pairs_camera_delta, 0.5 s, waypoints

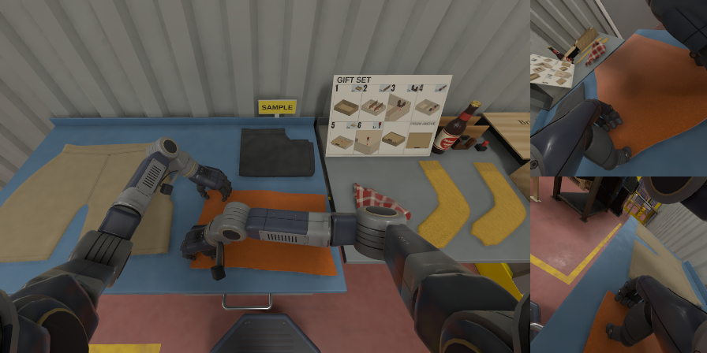R -181 233 666, 0 61 80, -100 -4 3, 42, tips 15 19 124, 21 75 125, 4 75 125, -12 76 122, -27 78 109. L -172 71 789, 0 60 80, -100 -4 3, 42, tips 15 -19 124, 21 -75 125, 4 -75 125, -12 -76 122, -27 -78 109. Base. Head 0 53. Camera 1508, 0 -61 -80

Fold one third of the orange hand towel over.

R: position x=+0 y=+1 z=+2 rotation rx=-0.1 ry=+0.1 rz=-0.1 grip=-8 thumb thumb_x=+0 thumb_y=+3 thumb_z=+0 index index_x=+0 index_y=-5 index_z=+0 middle middle_x=+0 middle_y=-4 middle_z=+0 ring ring_x=+0 ring_y=-5 ring_z=+0 little little_x=+0 little_y=-5 little_z=+0 | L: position x=+0 y=+1 z=+2 rotation rx=-0.1 ry=+0.0 rz=+0.0 grip=-8 thumb thumb_x=+0 thumb_y=-4 thumb_z=+0 index index_x=+0 index_y=+6 index_z=+0 middle middle_x=+0 middle_y=+4 middle_z=+0 ring ring_x=+0 ring_y=+5 ring_z=+0 little little_x=+0 little_y=+5 little_z=+0 | head pan=+0.0 tilt=-0.1
